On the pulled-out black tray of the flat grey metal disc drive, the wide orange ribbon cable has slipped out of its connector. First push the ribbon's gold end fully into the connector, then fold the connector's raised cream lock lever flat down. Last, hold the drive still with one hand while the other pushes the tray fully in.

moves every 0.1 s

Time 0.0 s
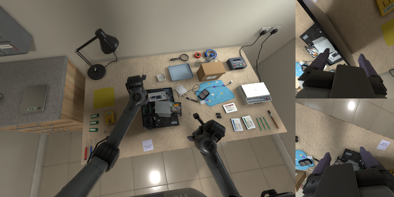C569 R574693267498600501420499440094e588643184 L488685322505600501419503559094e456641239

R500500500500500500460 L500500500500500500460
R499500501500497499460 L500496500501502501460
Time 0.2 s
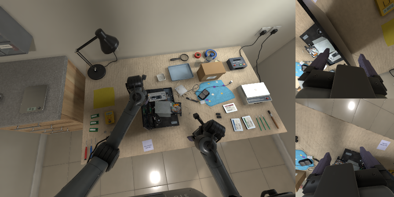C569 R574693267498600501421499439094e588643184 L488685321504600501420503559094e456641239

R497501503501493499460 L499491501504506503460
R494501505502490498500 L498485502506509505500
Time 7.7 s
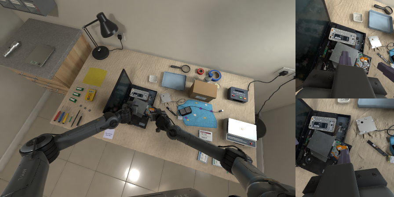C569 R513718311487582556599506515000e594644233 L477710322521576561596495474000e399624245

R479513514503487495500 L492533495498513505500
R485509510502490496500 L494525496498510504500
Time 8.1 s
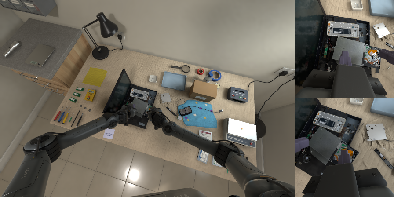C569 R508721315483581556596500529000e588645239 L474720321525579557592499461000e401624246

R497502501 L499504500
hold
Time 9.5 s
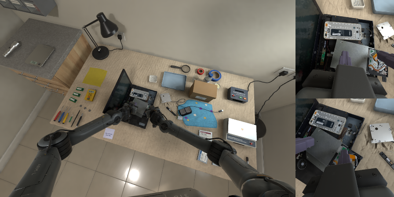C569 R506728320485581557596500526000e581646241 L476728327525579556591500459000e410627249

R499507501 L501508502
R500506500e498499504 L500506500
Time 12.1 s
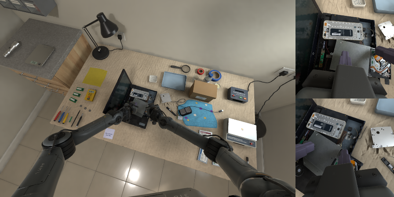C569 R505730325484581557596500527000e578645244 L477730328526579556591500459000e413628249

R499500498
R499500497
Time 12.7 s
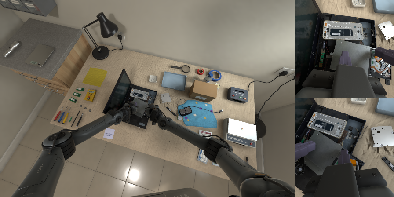C569 R505730324485581557596500527000e578645244 L477730328526579556591500459000e413628249

R500501497
R500501497
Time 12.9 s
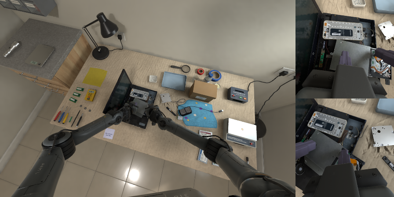C569 R504730323484581557596500527000e578646244 L477730328526579556591500459000e413628249

hold
hold
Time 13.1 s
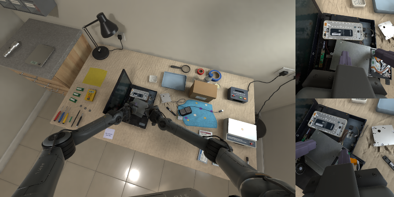C569 R504730323484581557596500527000e578646243 L477730328526579556591500459000e413628249

hold
R501501499
hold
R501502498
hold
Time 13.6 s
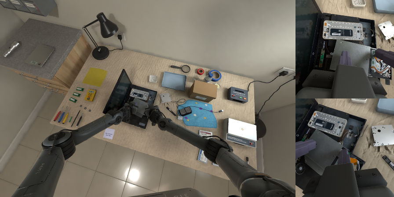C569 R504730323484581557596500527000e578646243 L477730328526579556591500459000e413628249

hold
R501498499499502500500
R504494499499505501500
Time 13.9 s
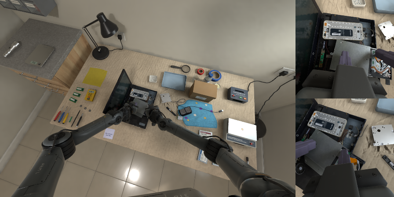C569 R505730323485581557597500525000e578646243 L477730328526579556591500459000e413628249

R515491497500509504500
R526492492500512505500
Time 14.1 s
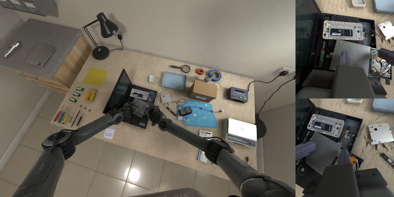C569 R507728322486581558598503519000e580646241 L477730328526579556591500459000e413629249

R526494484499514506500
R519497477499515506500e516502481
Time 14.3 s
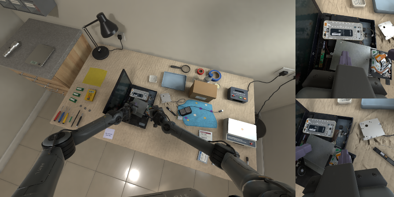C569 R513727319489580558599507508000e585646236 L476730328526579556591500459000e412628249

R516501474500515506500
R516503476500515506500
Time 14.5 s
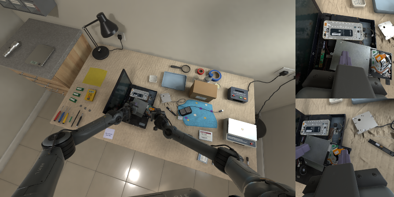C569 R517726313492580559599512497000e588647232 L477730328526579556591500459000e412628249

R513507481499515506500
R509510487499515505500
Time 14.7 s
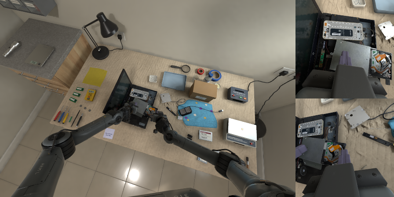C569 R520728309495580559597517485000e588647228 L477730328526578556591500459000e412628249

R504511492500514505500
R500510497500513505500
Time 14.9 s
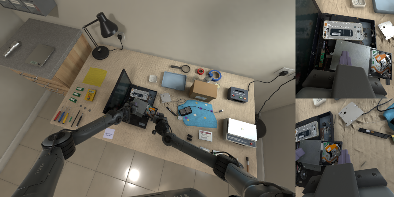C569 R521730307498580559594521475000e586648226 L477730328526578556591500459000e412628249

R497506500500508503500
R496503502500504502500
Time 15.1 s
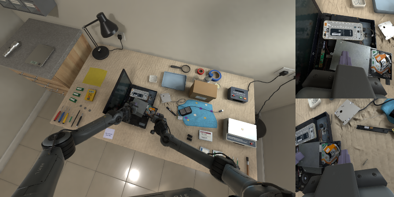C569 R520732307500580559592523468000e583649225 L477730328526578556591500459000e413628249

R498501502
hold
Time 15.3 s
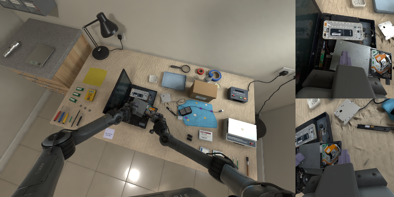C569 R519732307500580559591524466000e581650225 L477730328526578556591500459000e412628249

R500500500
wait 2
R496500501
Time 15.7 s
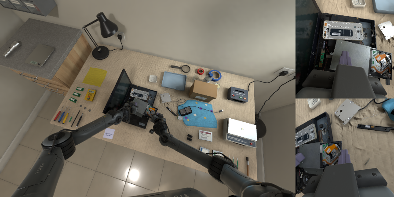C569 R519732307500580559591524467000e581650225 L477730328526578556591500459000e412628249

R492500504
R485500508
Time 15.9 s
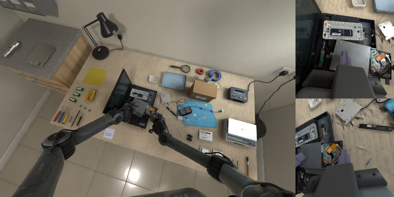C569 R517732308500580559591524467000e579650226 L477730328526578556591500459000e412628249

R479500510
R475499512e478500514
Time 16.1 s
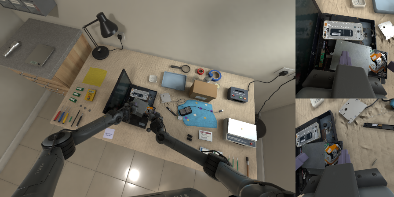C569 R513732310501580559591524467000e575650228 L477730328526578556591500459000e412628249

R476499512
R476500512
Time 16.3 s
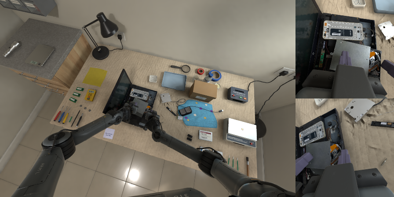C569 R507732313501580559591524467000e570650231 L477730328526578556591500459000e412628249

R477500511
R483500508
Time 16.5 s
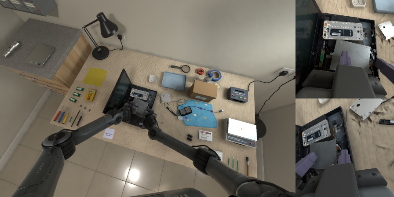C569 R502732316501580559591524466000e564650234 L477730328526578556591500459000e413628249

R489500505
R493500503
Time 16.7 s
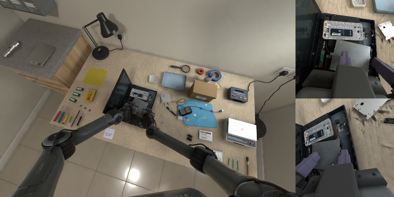C569 R500732317501580559591524466000e561649235 L476730328525578556591500459000e412628249

R495500502
hold
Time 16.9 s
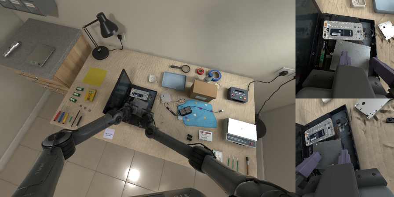C569 R499732317501581559591524466000e560649235 L476730328525578557591500459000e412628249

R498500501
hold
hold
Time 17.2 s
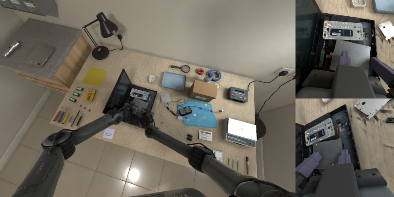C569 R499732317501581559591524466000e560649235 L476730328525578557591500459000e412628249

R503499498 L500503499
R508497495 L501500499e500497504
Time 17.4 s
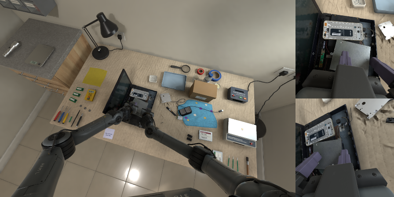C569 R499732317501581559591524467000e561649235 L477730328525579556591500459000e412628249

R512492490 L501491496
R514487484500500500540 L500481493499500500540
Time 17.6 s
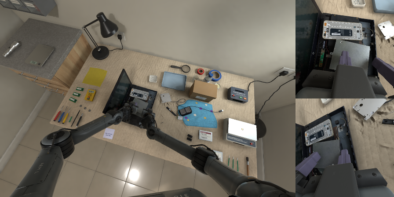C569 R502730315500580559591524467000e565650233 L477728327525579556591500459000e411627250

R515481478500500500540 L497474487500500500540
R516475474500500500540e533498490 L496471482500500500540
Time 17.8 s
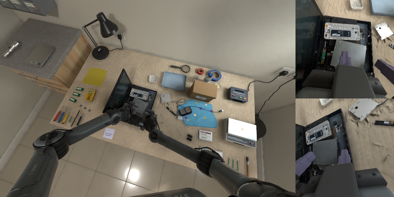C569 R505726311500580559591524467000e571650230 L476723325525579556591500459000e406625249

R516472471500500499540 L496472476500500500540
R516472472500500499540 L495473476500500500540
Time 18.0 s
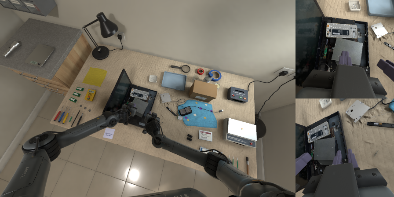C569 R509720304500580559591524467029e578650228 L475716320525579556591500459006e399622247

R513474475500500500540 L494476476500500500540
R511477478500500500540 L495479479500500500540e480489491
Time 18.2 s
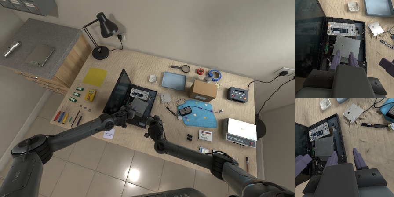C569 R511713298500580559591524467058e584649227 L474711314525579556591500459035e394620244

R509482482500501499536 L496484484500500500540
R507487488 L497488490500500500540
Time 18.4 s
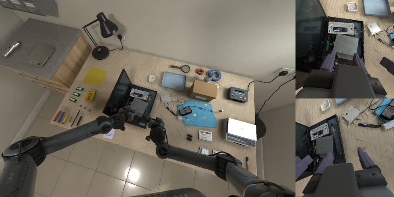C569 R514709294500581559591524467086e587648227 L473707310525579556591500459063e390618242

R504494494500500500500 L499494495500501499530
hold
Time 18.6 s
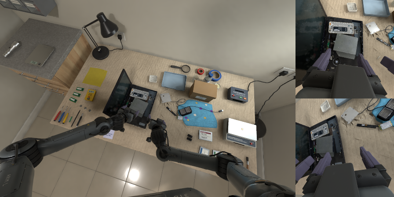C569 R514707293500581559591524467094e588648227 L473705309526579556591500459092e389617241

L501500500500500500500
hold
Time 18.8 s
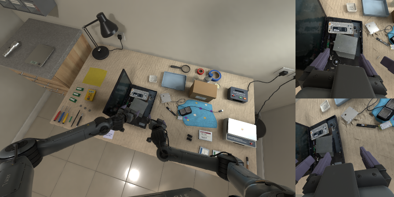C569 R515708293500581559591524467094e588648227 L473705309526579556591500459093e389617241

hold
R500500500
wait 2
R499499501
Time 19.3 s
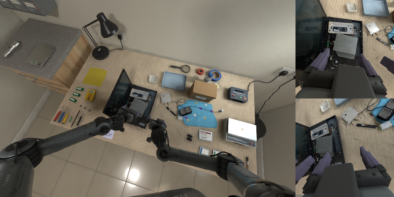C569 R515708293500581559591524467094e588648227 L473705309526579556591500459093e389617241

hold
hold
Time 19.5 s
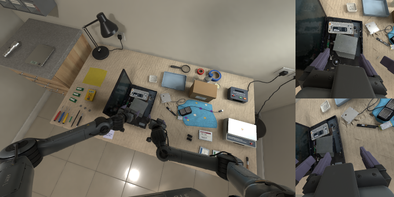C569 R514707293500581559591524467094e588648227 L473705309526579556591500459093e389617241

hold
hold
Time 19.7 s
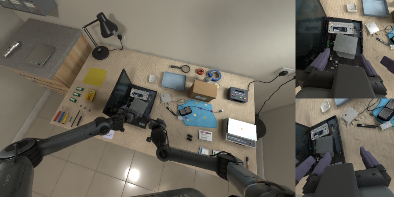C569 R514707293500581559591524467094e588648227 L473705309526579556591500459093e389617241

hold
hold
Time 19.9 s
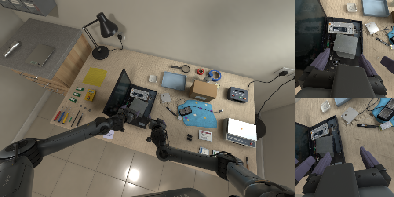C569 R514707293500581559591524467094e588648227 L473705309526579556591500459093e389617241

hold
hold
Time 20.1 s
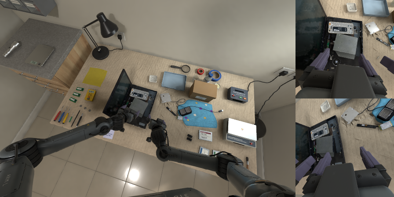C569 R514707293500581559591524467094e588648227 L473705309526579556591500459093e389617241

done
